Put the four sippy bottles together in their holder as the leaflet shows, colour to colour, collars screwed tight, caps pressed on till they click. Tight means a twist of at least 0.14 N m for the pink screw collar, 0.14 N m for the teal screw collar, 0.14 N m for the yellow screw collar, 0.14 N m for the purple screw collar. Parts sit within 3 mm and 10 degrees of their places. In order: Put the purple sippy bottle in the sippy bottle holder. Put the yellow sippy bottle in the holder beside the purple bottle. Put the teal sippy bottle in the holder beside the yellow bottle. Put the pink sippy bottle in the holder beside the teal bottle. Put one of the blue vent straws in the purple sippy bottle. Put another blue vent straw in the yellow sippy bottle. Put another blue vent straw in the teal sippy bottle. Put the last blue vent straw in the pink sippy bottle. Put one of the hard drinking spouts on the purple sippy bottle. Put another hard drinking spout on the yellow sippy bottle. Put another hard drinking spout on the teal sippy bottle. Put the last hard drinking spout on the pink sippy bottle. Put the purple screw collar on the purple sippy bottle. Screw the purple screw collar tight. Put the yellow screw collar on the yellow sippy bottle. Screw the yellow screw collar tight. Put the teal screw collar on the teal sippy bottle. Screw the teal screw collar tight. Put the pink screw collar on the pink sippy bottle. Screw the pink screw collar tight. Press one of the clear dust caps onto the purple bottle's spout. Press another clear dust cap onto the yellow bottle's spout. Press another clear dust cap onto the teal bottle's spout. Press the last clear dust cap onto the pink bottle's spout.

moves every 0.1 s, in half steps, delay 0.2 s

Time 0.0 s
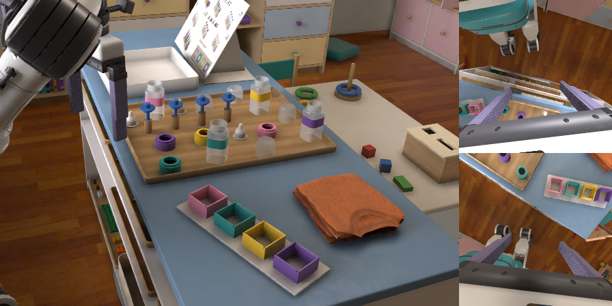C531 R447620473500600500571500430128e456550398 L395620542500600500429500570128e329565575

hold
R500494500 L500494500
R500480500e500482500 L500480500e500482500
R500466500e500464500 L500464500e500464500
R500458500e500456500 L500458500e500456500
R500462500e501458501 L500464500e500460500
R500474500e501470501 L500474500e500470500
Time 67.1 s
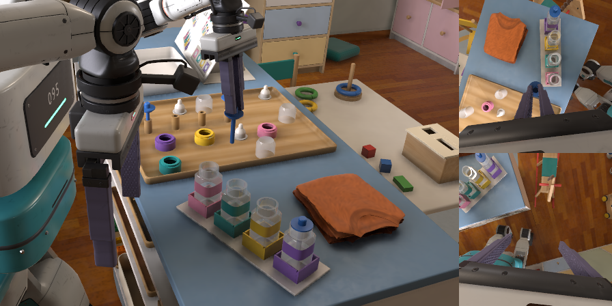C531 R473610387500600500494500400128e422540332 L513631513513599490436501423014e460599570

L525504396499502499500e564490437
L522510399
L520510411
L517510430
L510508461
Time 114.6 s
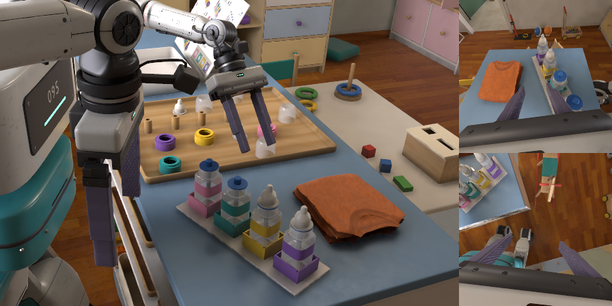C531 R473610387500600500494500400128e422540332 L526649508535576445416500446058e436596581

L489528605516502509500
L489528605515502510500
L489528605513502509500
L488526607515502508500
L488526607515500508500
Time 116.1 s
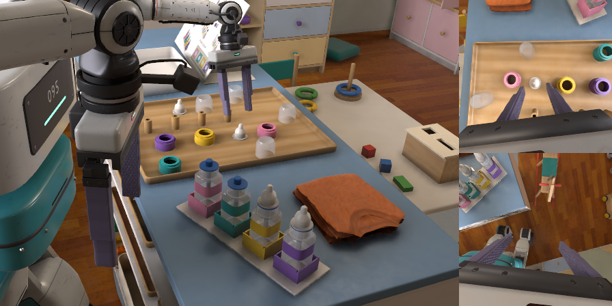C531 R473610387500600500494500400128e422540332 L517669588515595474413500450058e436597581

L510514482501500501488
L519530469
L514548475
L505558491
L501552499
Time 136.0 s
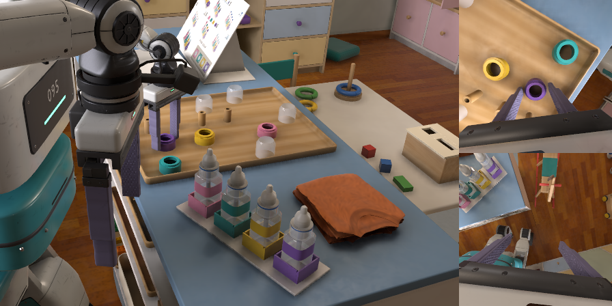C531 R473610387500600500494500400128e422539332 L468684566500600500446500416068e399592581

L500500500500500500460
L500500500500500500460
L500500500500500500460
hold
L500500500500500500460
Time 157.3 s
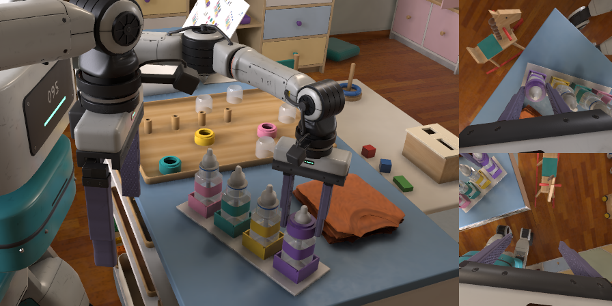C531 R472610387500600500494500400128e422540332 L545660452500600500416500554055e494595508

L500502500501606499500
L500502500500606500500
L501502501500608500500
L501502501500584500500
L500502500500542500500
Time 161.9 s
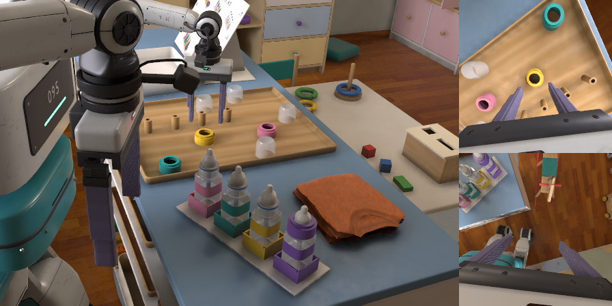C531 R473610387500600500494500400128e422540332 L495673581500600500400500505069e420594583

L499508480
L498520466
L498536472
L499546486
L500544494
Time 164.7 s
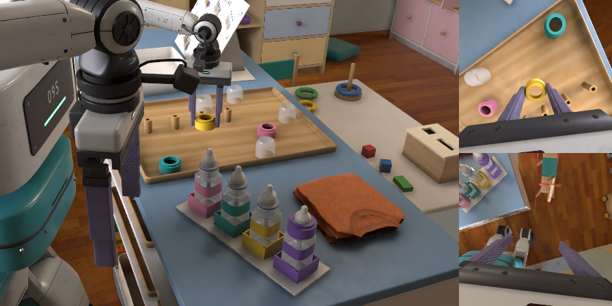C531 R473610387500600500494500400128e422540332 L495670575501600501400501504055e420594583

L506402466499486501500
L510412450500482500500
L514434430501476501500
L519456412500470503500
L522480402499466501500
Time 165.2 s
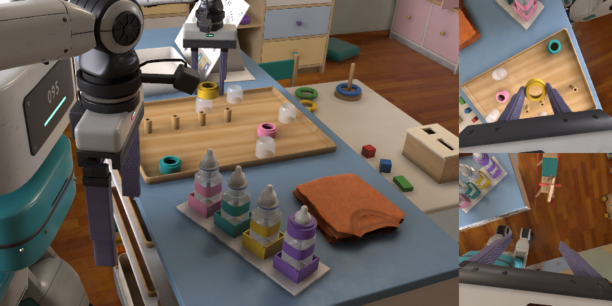C531 R473610387500600500494500400128e422540332 L496644566501600500400501492055e423593583

L522494399499464499500
Re501500501 L519500400500462500500e561496482
L521500398499462501500e568492477
L521500398497464500500
L521502398499464499500
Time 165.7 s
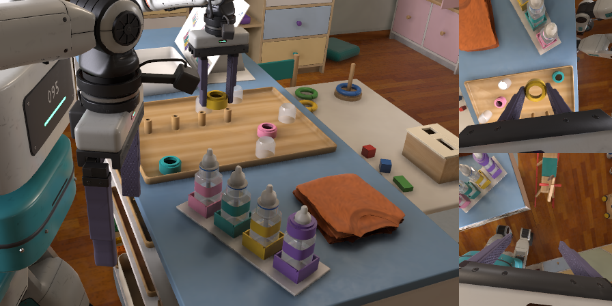C531 R473610387500600500494500400128e422540332 L502640540500600501408500460055e440593580

L521502398499462499500
L521500398499462499500
L522500399500464500500
L522500399500464500500
L522500399499462499500e566490438
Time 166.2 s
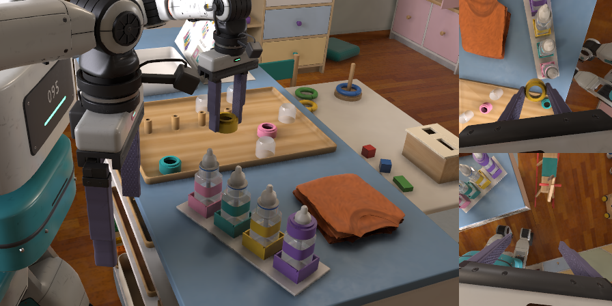C531 R473610387500600500494500400128e422540332 L508640512500600501427500431055e461593570

L521500398499462499500e561488434
L519500400499464499500e558492429
L520504402499464499500e552496426
L518510417499470499500e540500437
L515516435499478499500e528502450
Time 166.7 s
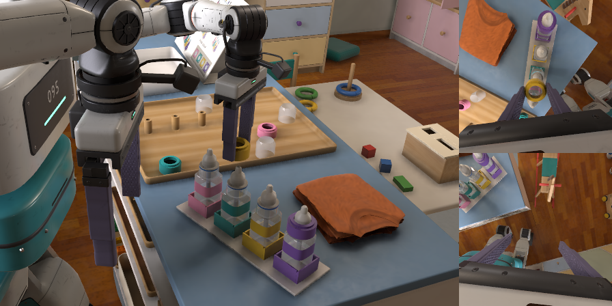C531 R473610387500600500494500400128e422540332 L513640484499600501455500411055e480590551

L508512464499486499500
hold
hold
hold
hold
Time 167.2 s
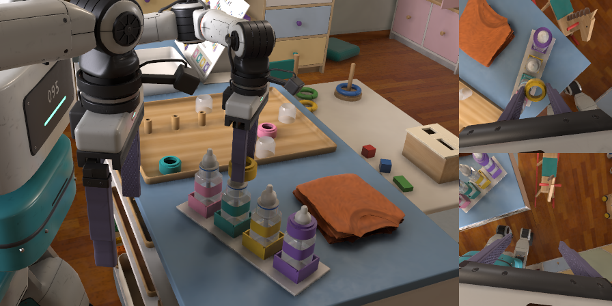C531 R473610387500600500494500400128e422540332 L516643473500600500469500405055e486590540

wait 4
L524502492
L550504483
L561514479
L558524480
L539534486
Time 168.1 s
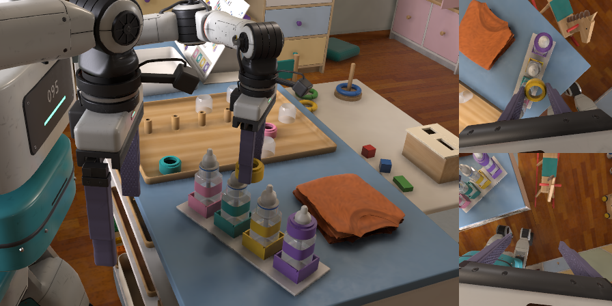C531 R473610387500600500494500400128e422540332 L523643471499600500469500405055e489591534

L518542495
L506542500
L500538500
L500528500
L499522501
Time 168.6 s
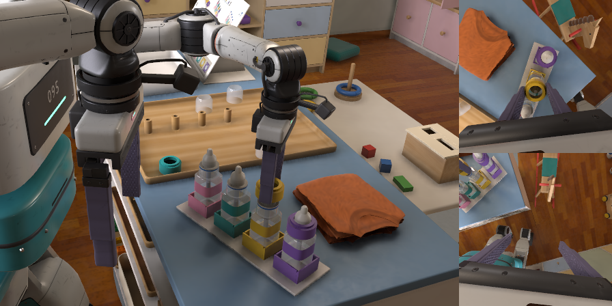C531 R473610387500600500494500400128e422540332 L530652468499600500469500405055e490594531

L500512500
hold
hold
hold
L500506500
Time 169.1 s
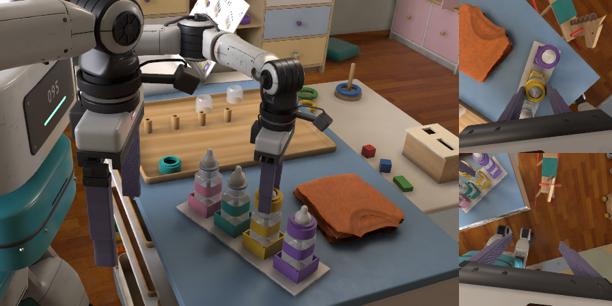C531 R473610387500600500494500400128e422540332 L530657468500600500469500405055e490597531

L500512500500508500500
L499510501500544500500
L499504501500584500500
L500502500500604500500
L501502501500606500500
L501502501500606500500
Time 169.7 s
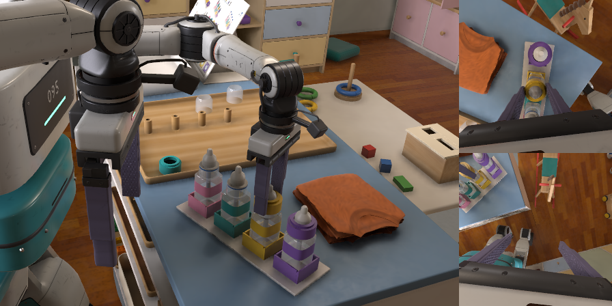C531 R473610387500600500494500400128e422540332 L529659468500600500432500427055e490597532

L501502501500606500500
L501502501500606500500
L501502501500608500500
L500502500501608499500
L500502500501606499500
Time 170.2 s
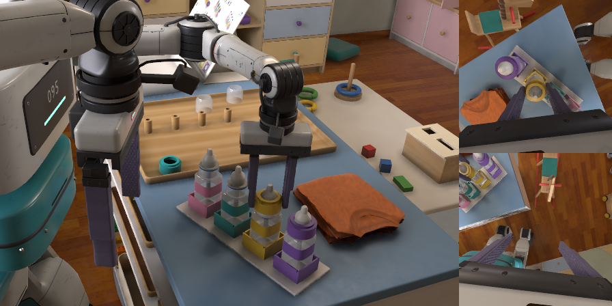C531 R473610387500600500494500400128e422540332 L530659468500600500400500508055e490597532

L503502500500606500500
L503502500500606500500
L501502501500606500500
L500502500501608499500
L500502500500608500500
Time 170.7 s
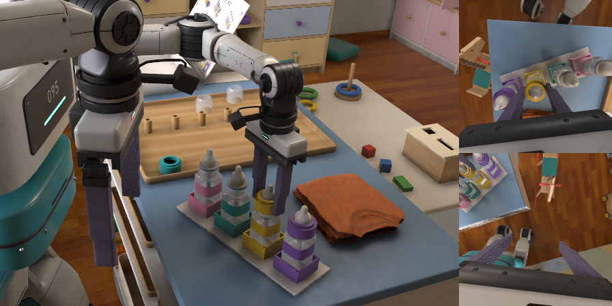C531 R473610387500600500494500400128e422540332 L530659468500600500462500593055e490597532

L503502500500606500500
L503502500500606500500
L500504500499600499500
L500502500500562497500
L500502500501522499500
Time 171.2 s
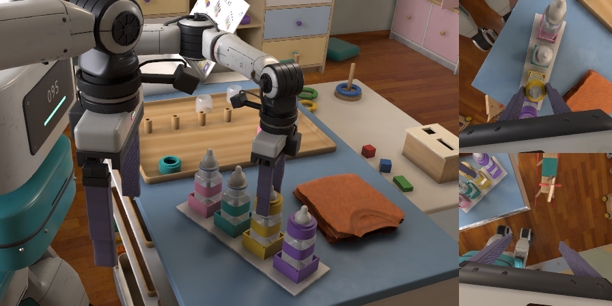C531 R473610387500600500494500400128e422540332 L530659468500600500550500587055e490597532

hold
hold
L501502501500500500511
hold
hold
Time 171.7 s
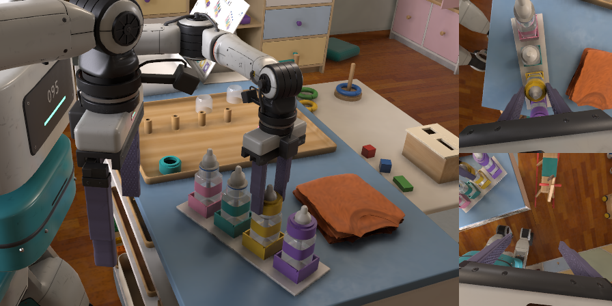C531 R473610387500600500494500400128e422540332 L530659468500600500572500570055e490596532

hold
L500502500
hold
L499500499500492500500
L500500500500454500500
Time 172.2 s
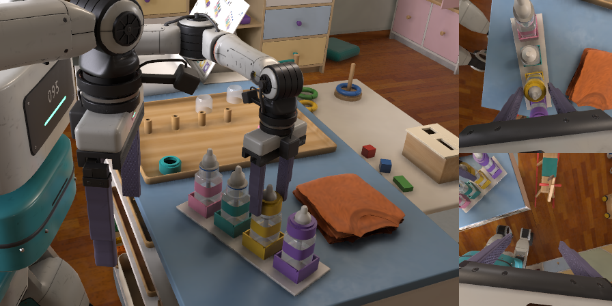C531 R473610387500600500494500400128e422540332 L530660468500600500572500570066e490597532

L500500500500416500500
L500500500500398500500
L500500500500394500500
L500500500500394500500e501492499
L500500500500394500500
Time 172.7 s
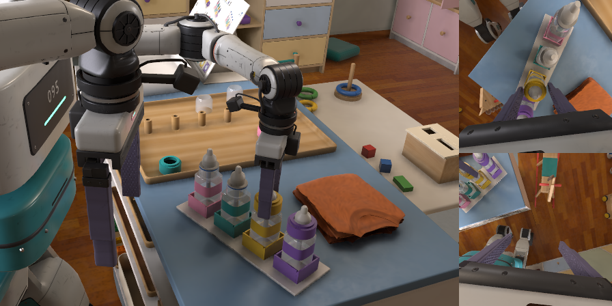C531 R473610387500600500494500400128e422540332 L530659468500600500507500600066e490597532

L501498499500394500500
L499500499499394501500
L500500500499394501500
L500500500500394500500
L500500500500394500500
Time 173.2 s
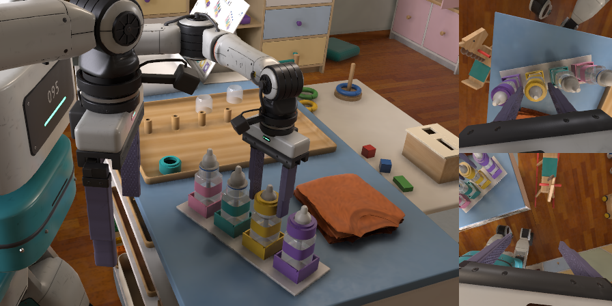C531 R473610387500600500494500400128e422540332 L530659468500600500420500560066e490596532

L500500500500394500500
L500500500500394500500
L500500500500394500500
L500500500500394500500
L500500500501394499500
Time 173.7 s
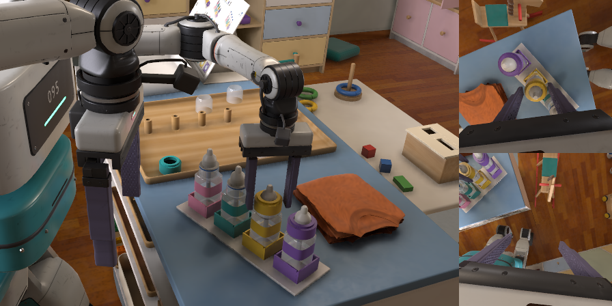C531 R473610387500600500494500400128e422540332 L530659468500600500403500474066e490597532

L500500500501394499500
L500498500500394500500
L500500500500394500500
L500500500500394500500
L499500499500394500500
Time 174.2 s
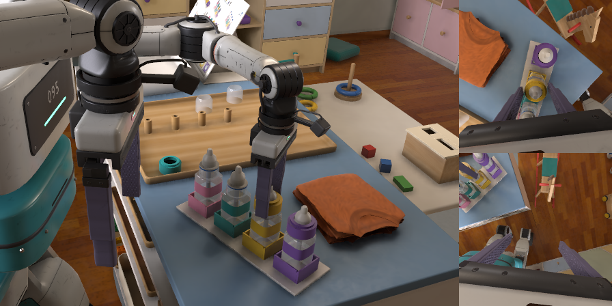C531 R473610387500600500494500400128e422540332 L530659468500600500469500405066e490598532

L499500501500394500500
L499500501500394500500
L500500500500400500500
L501500499500438500500
L500500500500478500500
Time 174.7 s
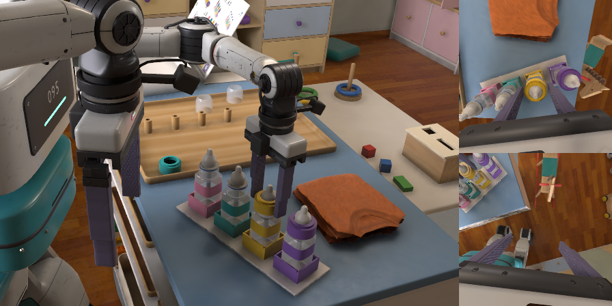C531 R473610387500600500494500400128e422540332 L529659468500600500563500423066e490599532

hold
L500500500500500500460
L501500499500502500460
L500500500500502500460
hold
hold
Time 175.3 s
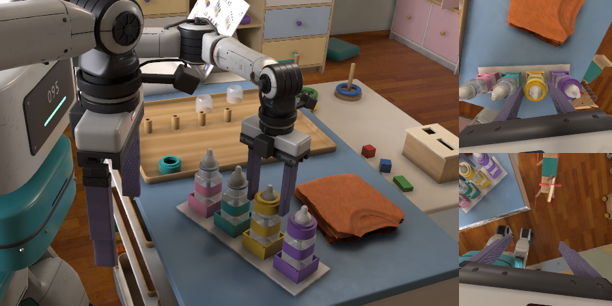C531 R473610387500600500494500400128e422540332 L530659468500600500576500436066e490599532

L500500500500500500490
L500500500500506500490
L500500500500544500490
L500500500500584500500
L500500500500602500500
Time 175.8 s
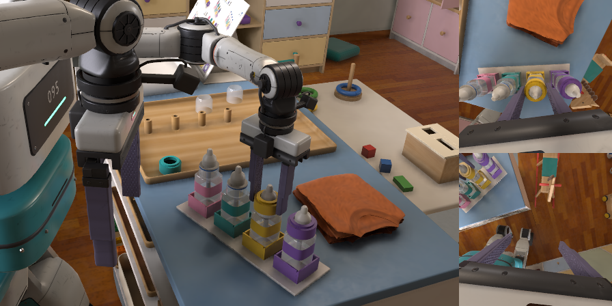C531 R473610387500600500494500400128e422540332 L529659468500600500575500434055e490599532

L500500500500606500500
L500502500500606500500
L500502500500606500500
L500502500500606500500
L500502500500606500500
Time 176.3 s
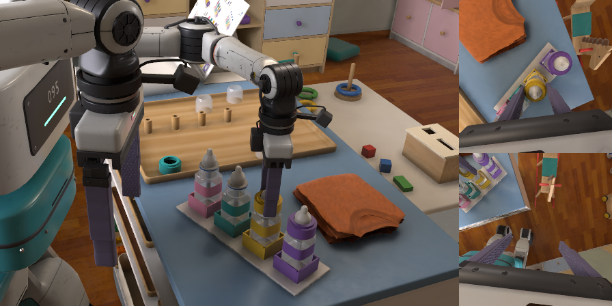C531 R473610387500600500494500400128e422540332 L529659468500600500495500400055e490598532

L500502500500606500500
L500502500500606500500
L500502500500606500500
L500502500500606500500
L500502500500606500500
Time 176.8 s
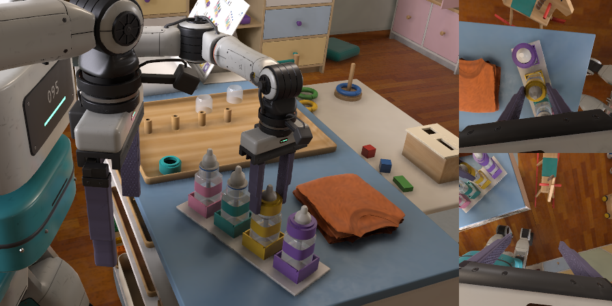C531 R473610387500600500494500400128e422540332 L529659468500600500413500451055e490598532

L500502500500604500500
L501502501500604500500
L501502501500606500500
L500502500500606500500
L500502500500606500500
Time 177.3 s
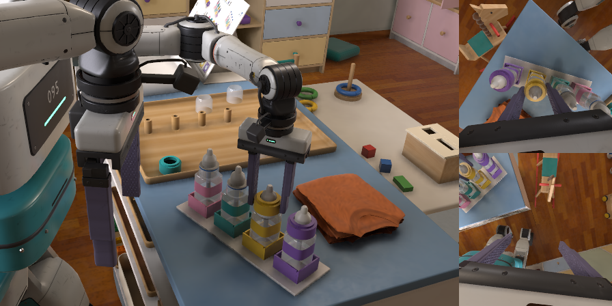C531 R473610387500600500494500400128e422540332 L529660468500600500411500546055e490598532

L500502500500606500500
L500502500500606500500
L500502500500606500500
L501502501500606500500
L501502501500606500500
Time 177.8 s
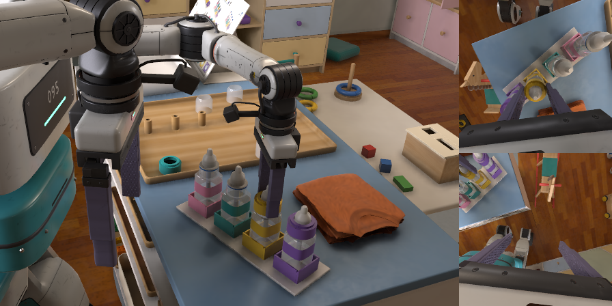C531 R473610387500600500494500400128e422540332 L529660468500600500500500600055e490597532

L500502500500598500500e501490499
L500502500501562499500
hold
L501502501500504500500
hold
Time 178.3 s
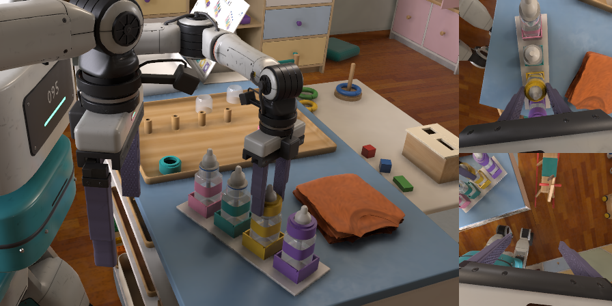C531 R473610387500600500494500400128e422540332 L529660468500600500569500572055e490596532

hold
L500502500500500500511
hold
hold
hold
L500500500500492500500
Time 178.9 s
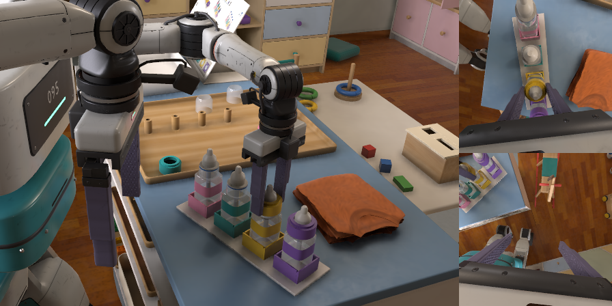C531 R473610387500600500494500400128e422540332 L529660468500600500570500571060e490596532

L500498500500454500500
L500498500500416500500
L500500500500398500500
L500500500500394500500
L500500500500394500500
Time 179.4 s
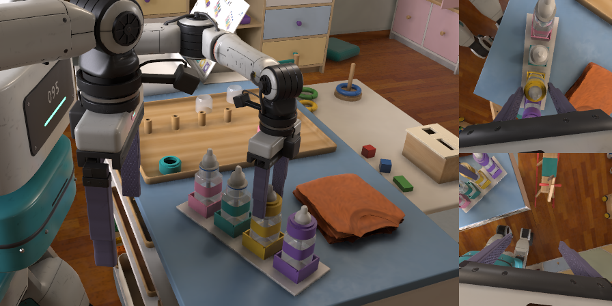C531 R473610387500600500494500400128e422540332 L530660468500600500544500590066e490596532

L500500500500394500500
L500500500500394500500
L500500497500394500500
L500498497500394500500
L500498500500394500500
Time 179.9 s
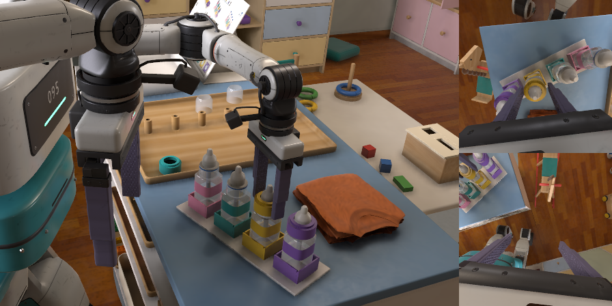C531 R473610387500600500494500400128e422540332 L530660468500600500448500585066e490597532

L501500501500396500500
L501500501500396500500
L500500500500394500500
L500500500500394500500
L500500500500394500500
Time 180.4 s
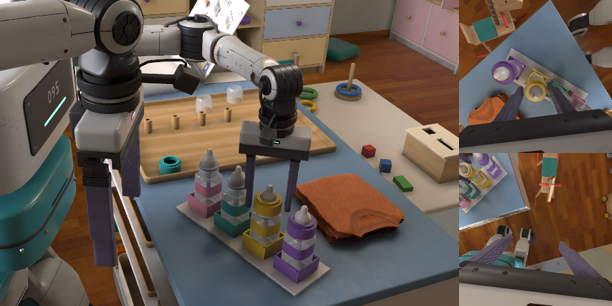C531 R473610387500600500494500400128e422540332 L530660468500600500400500503066e490597532

L500500500500394500500
L500500500500394500500
L500500500500394500500
L500500500500394500500
L500500500500394500500
